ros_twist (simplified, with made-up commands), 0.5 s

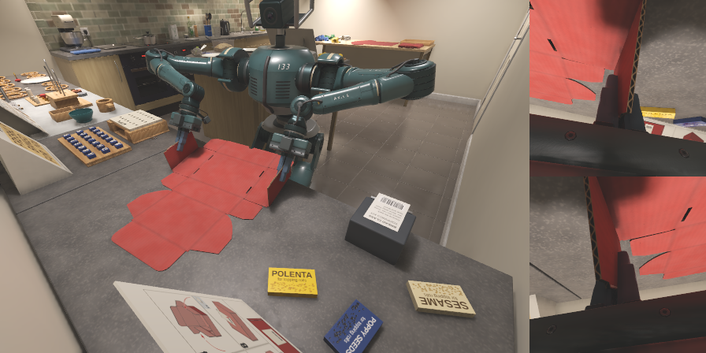R 460 -193 69, 59 0 -81, 1 100 1, 2. L 454 218 70, 58 -2 -81, 2 100 -1, 2. Base. Camera 979 461 480, -71 -40 -58, -49 87 -1

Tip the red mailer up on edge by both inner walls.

right_twist: {linear: {x: 0.032, y: -0.007, z: 0.034}, angular: {x: 0.00, y: 0.70, z: 0.00}}
right_gripper: {position: 0.000}
left_twist: {linear: {x: 0.033, y: -0.004, z: 0.038}, angular: {x: 0.01, y: 0.68, z: 0.00}}
left_gripper: {position: 0.000}
cmd_vel: {linear: {x: 0.000, y: 0.000}, angular: {z: 0.000}}
